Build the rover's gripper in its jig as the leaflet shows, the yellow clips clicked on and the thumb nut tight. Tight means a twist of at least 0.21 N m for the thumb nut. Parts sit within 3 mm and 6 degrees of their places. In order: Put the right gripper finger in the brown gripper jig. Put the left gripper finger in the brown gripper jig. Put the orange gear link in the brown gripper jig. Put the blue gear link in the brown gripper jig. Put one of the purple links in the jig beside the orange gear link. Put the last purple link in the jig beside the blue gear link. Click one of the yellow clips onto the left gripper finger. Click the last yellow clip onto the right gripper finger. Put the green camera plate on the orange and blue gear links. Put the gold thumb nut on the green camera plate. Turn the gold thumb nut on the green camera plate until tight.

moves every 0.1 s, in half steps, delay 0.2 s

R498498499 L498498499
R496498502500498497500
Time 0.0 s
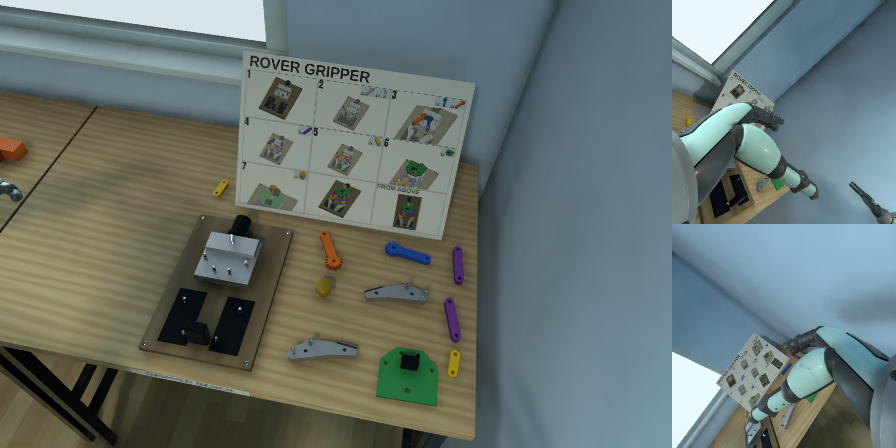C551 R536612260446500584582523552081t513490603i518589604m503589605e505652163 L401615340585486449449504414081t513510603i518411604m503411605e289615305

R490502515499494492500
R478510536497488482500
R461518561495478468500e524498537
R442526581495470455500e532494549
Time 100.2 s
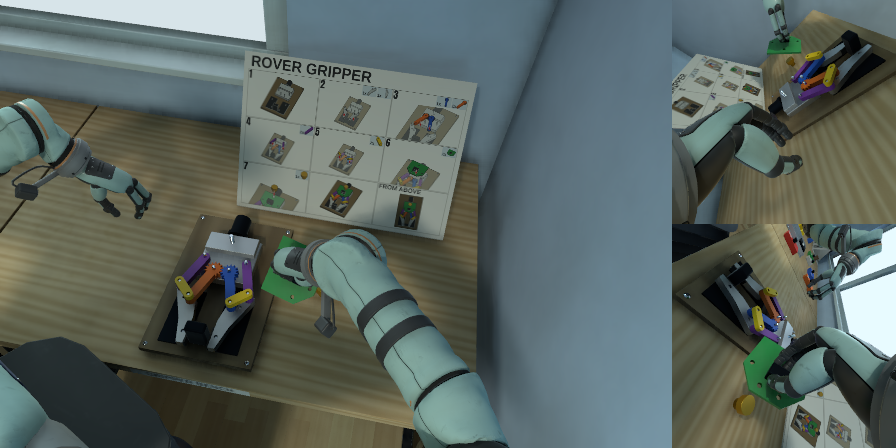C551 R492668356511595530415494552013t513527604i518553605m504553605e537614268 L417668387500600500400500492024t512479604i518442605m503443605e331658374

R435486531495566538500
R439486533488564542500
R440490535479560544500
R442492533474556543500
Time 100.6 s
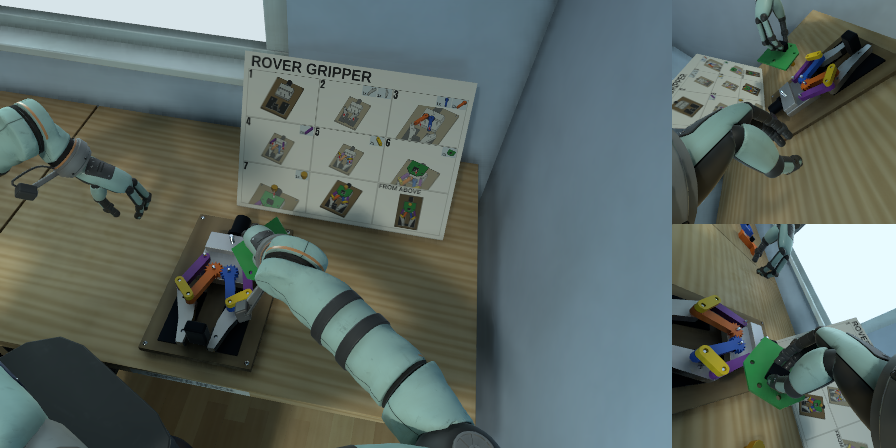C551 R477666363500597524454478586013t513527604i518553605m504553605e534621274 L417668387500600500400500492024t512479604i518442605m503443605e331658374

R443498532472554542500
R446502530474550538500
R457508523479540525500
R470516515487530516500
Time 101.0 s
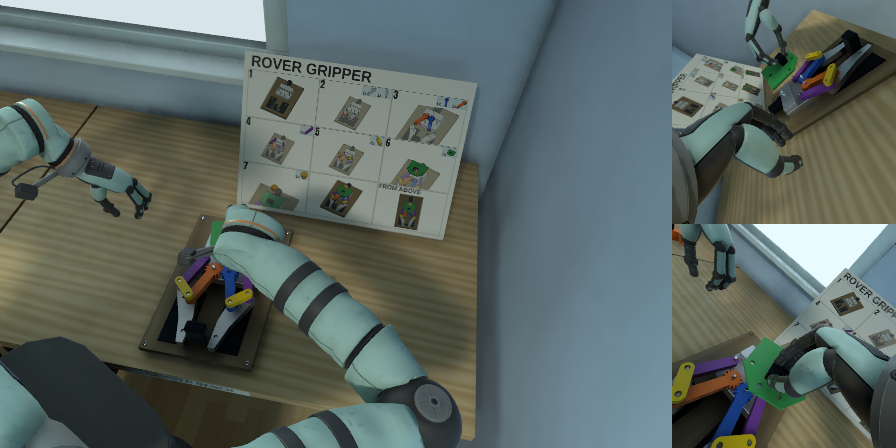C551 R464666371475596509500490600013t513527604i518553605m504553605e528630288 L417668388500600500400500492024t512479604i518442605m503443605e331657374

R485522504494516508500
R496524498
R500514497
hold
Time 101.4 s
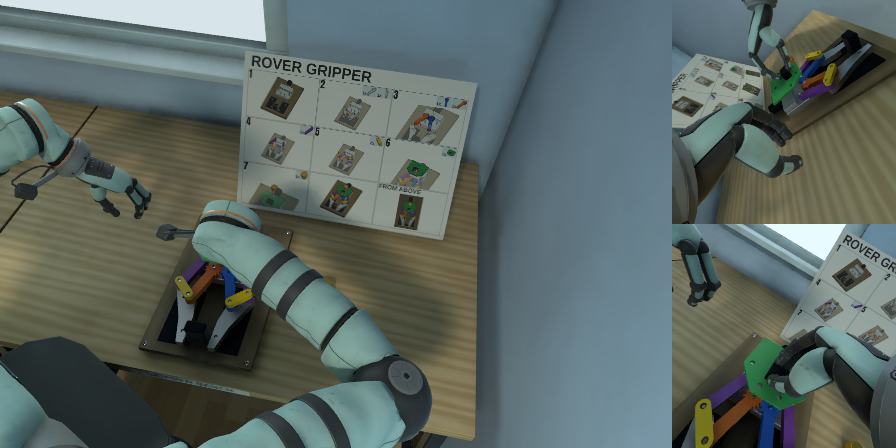C551 R458670374466594506519501598013t513527604i518553605m504553605e522634295 L417668388500600500400500492024t512479604i518442605m503443605e331657374

hold
hold
R502498496506502498500
R503500495510502497500
R502502493
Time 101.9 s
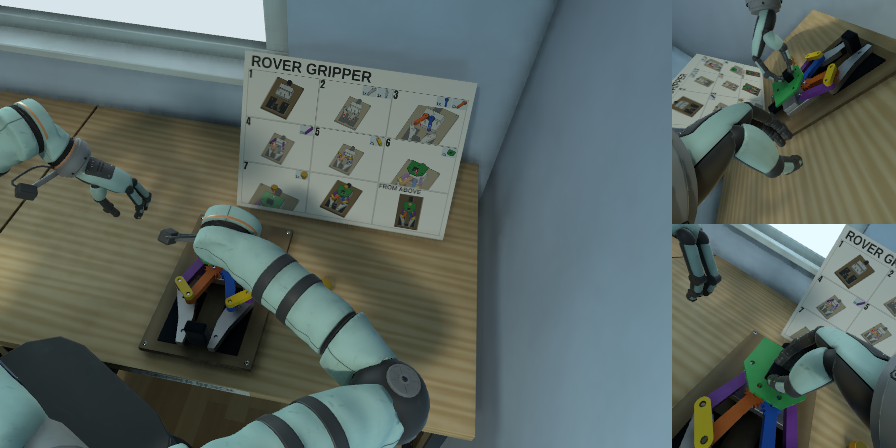C551 R458672374467594506519500598013t513527604i518553605m504553605e521636295 L417668388500600500400500492024t512479604i518442605m503443605e331658374

R502504496
R500506497
R499506498
R500510497
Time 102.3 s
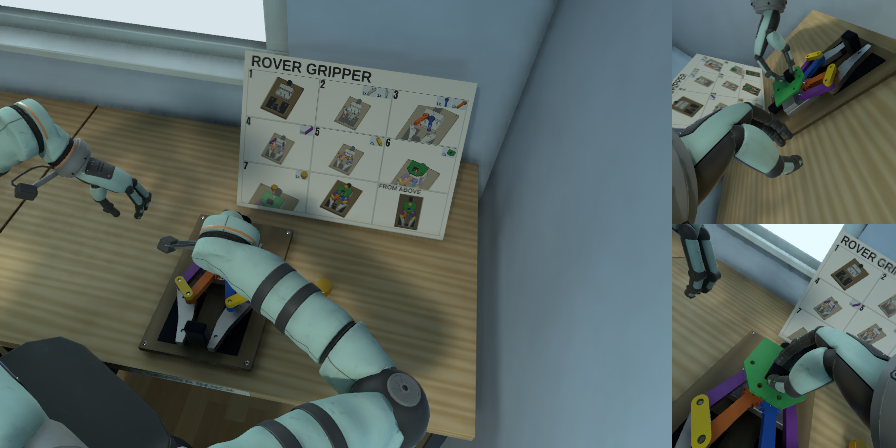C551 R459673373468594510520496598013t513527604i518553605m504553605e521638293 L417668387500600500400500492024t512479604i518442605m503443605e331658374

R500514497
R500514497
R500512497
R499506498
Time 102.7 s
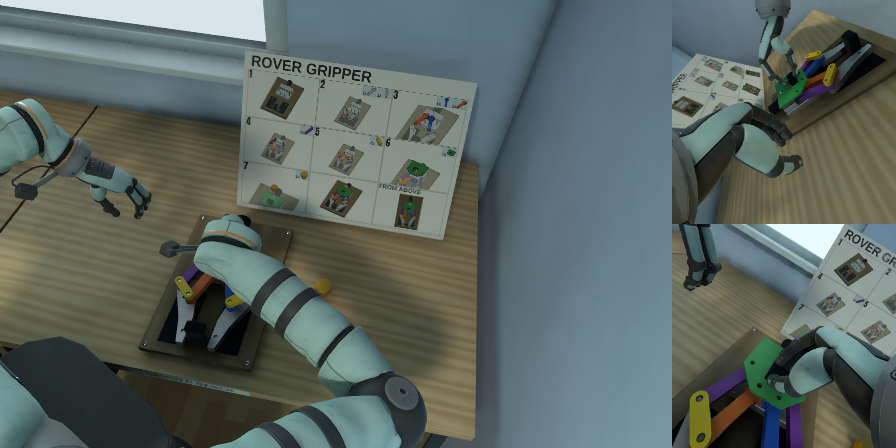C551 R459676374468594510520496598013t513527604i518553605m504553605e521640293 L417668388500600500400500492024t512479604i518442605m503443605e331658374

R499500498
hold
hold
R500498497t500506498i500495499m500497499
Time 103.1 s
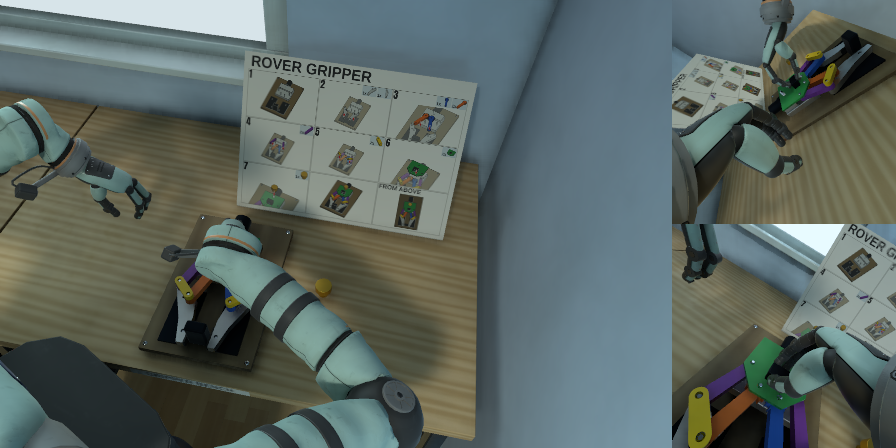C551 R459678374468594510520496598013t513527604i518553605m504553605e520641292 L417668388500600500400500492024t512479604i518442605m503443605e331658374

Rt499500500i500499500m500499500
Rt500499500i500501500m500501500
R500492497t500499500i500502500m500502500
R500476497t500498500i500502500m500503500
R502460496502498499500t500498500i500503500m500503500
R514460491508490491500t500496500i500504500m500504500
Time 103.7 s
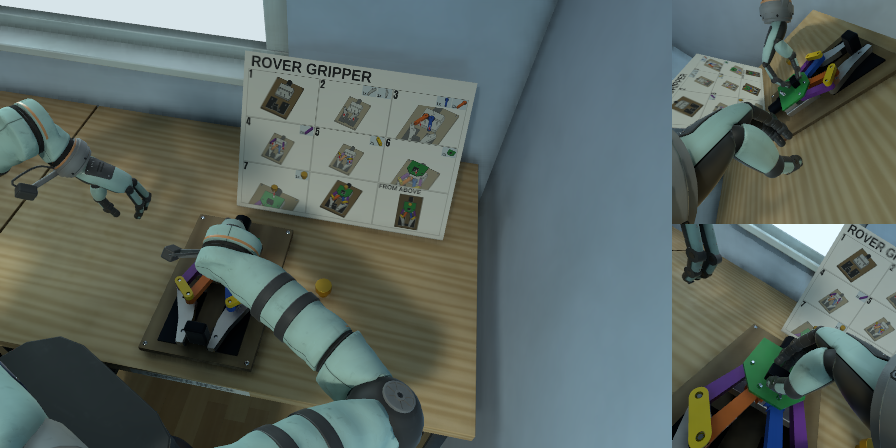C551 R459677373468594510520496598017t513525604i518555605m504555605e520641292 L417668388500600499400500492024t512479604i518442605m503443605e331658374

R531466487514480480500t500496500
R550478482523468468500t500496500i500503500
R565492474529458457500m500501500
R574502469527452454500
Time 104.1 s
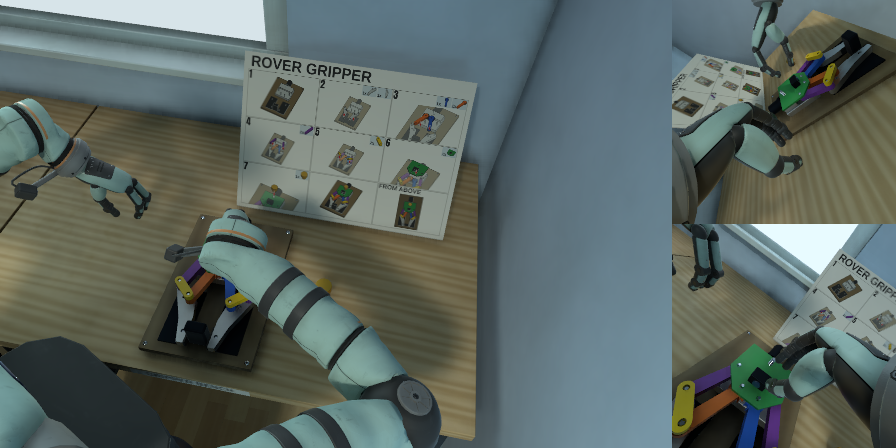C551 R464670372477596515507486599025t513521604i518558605m504559605e524636290 L417668388500600499400500492024t512479604i518442605m503443605e331658374

R578508471519446458500
R581512471507438465500
R583512472497436471500
R580508477497446474500
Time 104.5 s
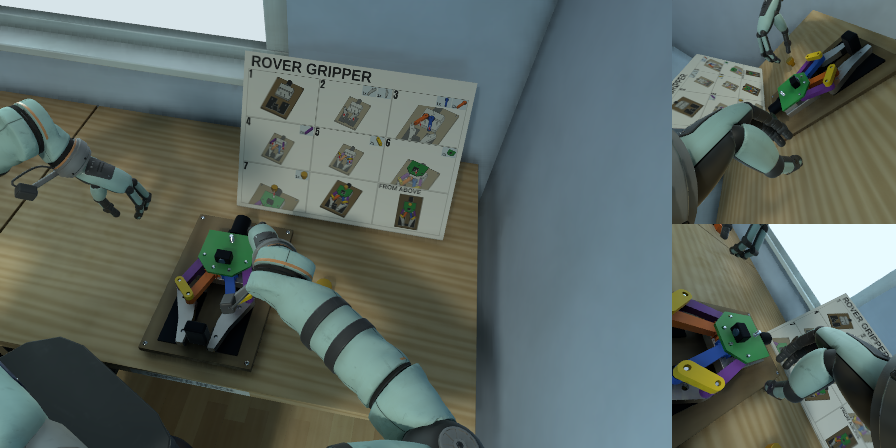C551 R481671366501596528462475589028t513519604i518560605m504560605e532628276 L417668387500600500400500492024t512479604i518442605m503443605e331658374

R572506483499458477500
R555506485499470480500
R538502486500478484500
R521500490501488492500
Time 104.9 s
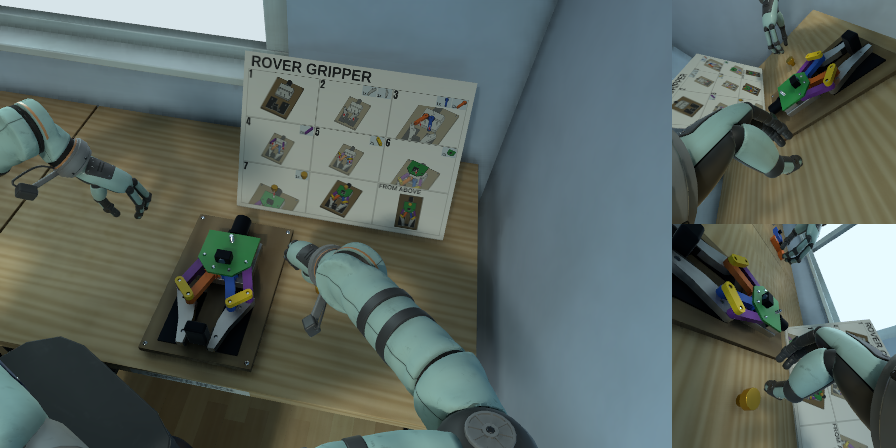C551 R498674362509596528429486569028t513519604i518560605m504560605e536607272 L417668388500600500400500492024t512479604i518442605m503443605e331658374

R505498496500496497500
hold
hold
hold
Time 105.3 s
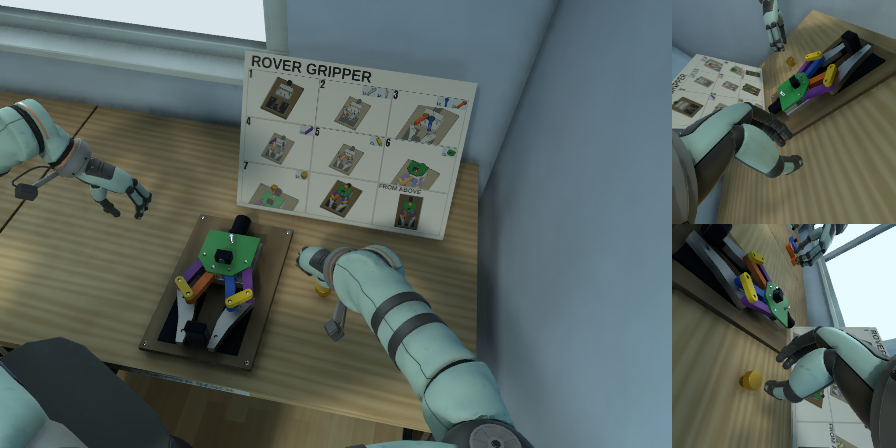C551 R502674360512595529423490563028t513519604i518560605m504560605e536608270 L417668387500600500400500492024t512479604i518442605m503443605e331658374

hold
R502512506487500506500t500493500i500506500m500506500
R506526513472500510500i500507500m500507500
R505532519466500513500
R505532519466500513500e481520561
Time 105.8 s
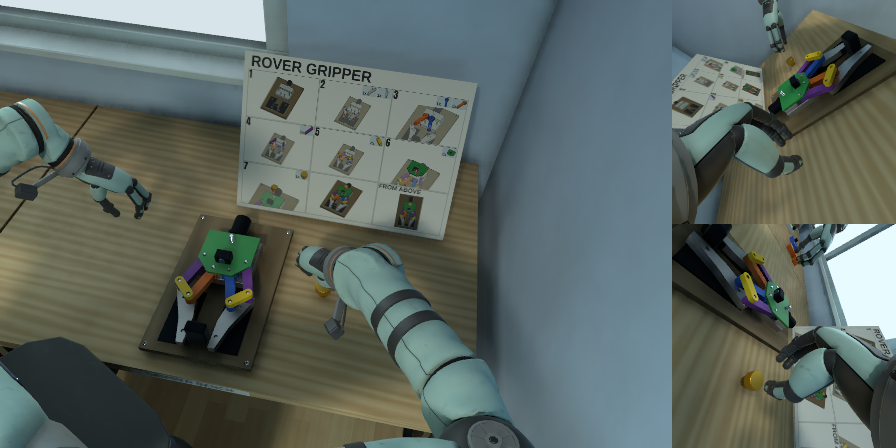C551 R502676361510596525423491563030t513518604i518561605m504561605e536609272 L417668387500600500400500492024t512479604i518442605m503443605e331658374

R503530513475502511500
R500526506484502506500
R499524498
R500518497
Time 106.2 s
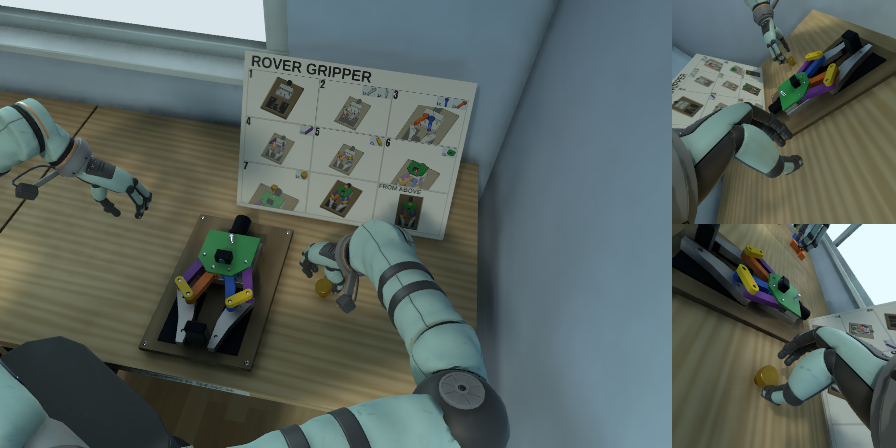C551 R503684364500600502424499565041t513513604i518567605m503566605e533613283 L417668388500600500400500492024t512479604i518442605m503443605e331657374

R502508499
R499502498500500500500
R499498498
hold
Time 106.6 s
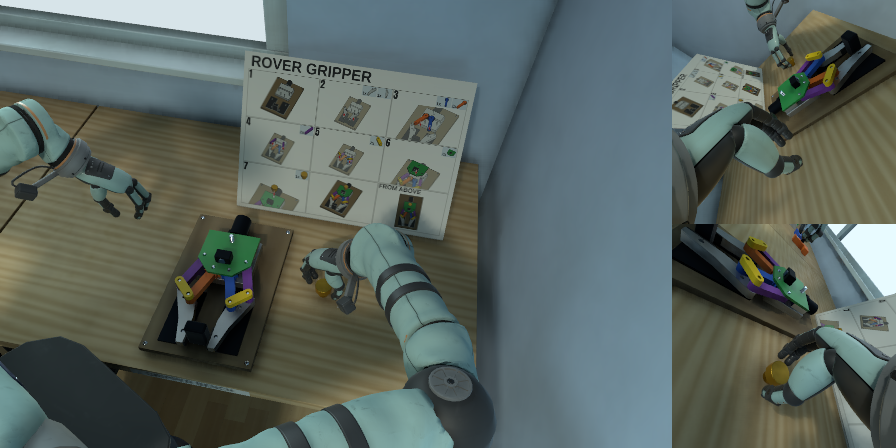C551 R503688364499600498424500565041t513513604i518567605m503566605e532616285 L417668387500600500400500492024t512479604i518442605m503443605e331657374

Rt500503500i500497500m500498500
Rt500505500i500492500m500492500
Ri500490500m500490500
Rt500504501i500495500m500495500
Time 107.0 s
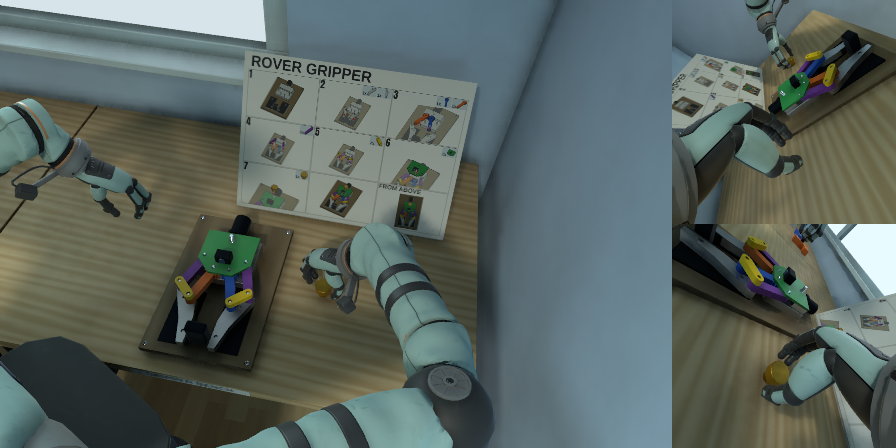C551 R503688364499600498424501565039t513514604i518565605m503565605e532616285 L417668387500600500400500492024t512479604i518442605m503443605e331657374

Rt500503501i500496500m500496500
Rt500503500
Rt500505500
Rt500506499i500496499
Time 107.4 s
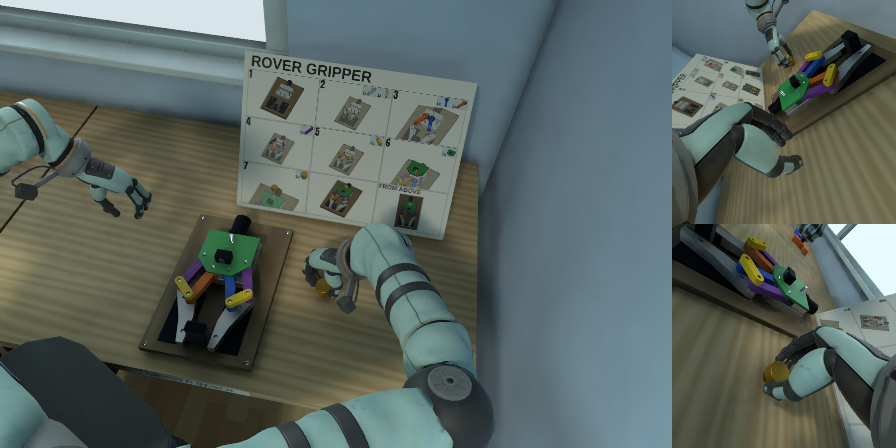C551 R503688364499600498424501565027t513518605i518558605m503558605e532616285 L417668387500600500400500492024t512479604i518442605m503443605e331657374

Rt501511497i499493498m500497499
Rt501516496i499490497m500495498
hold
Rt501516496i500488497m500493498
R499494498
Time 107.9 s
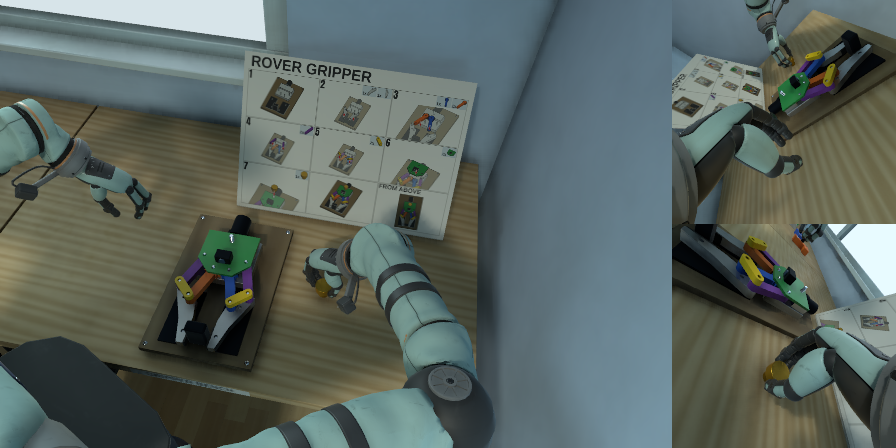C551 R503688364499600498424501565023t513521604i518557605m503557605e532616285 L417668387500600500400500492024t512479604i518442605m503443605e331657374

R496478498502498499500
R490458501504494499500t501515496i499490497m501494498
R471448509512486495500t501513496i499491497m501495498
R447444518522476492500t501511497i499492498m500496499
